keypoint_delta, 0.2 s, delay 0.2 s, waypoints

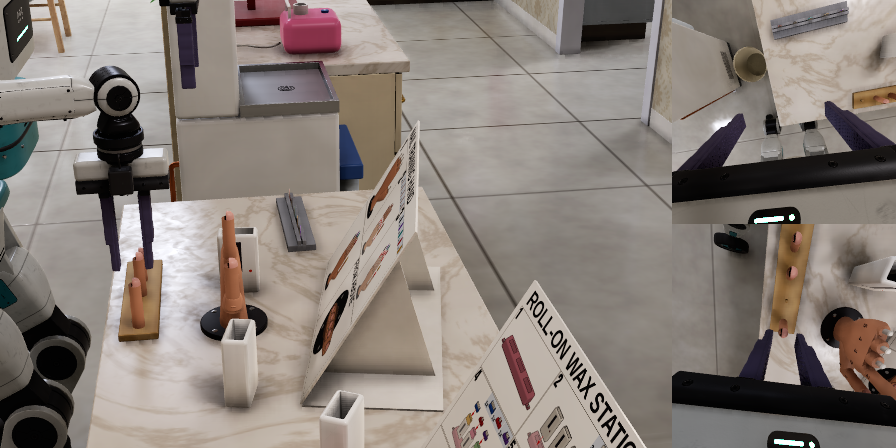R -309 678 1353, 0 100 0, 99 0 13, 36. L -273 526 1820, 0 100 0, 9 0 -100, 128. Base. Camera 802, -1 42 91, 100 1 0

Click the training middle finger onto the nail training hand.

R499508500499500499499500499 L500500500 B500500500
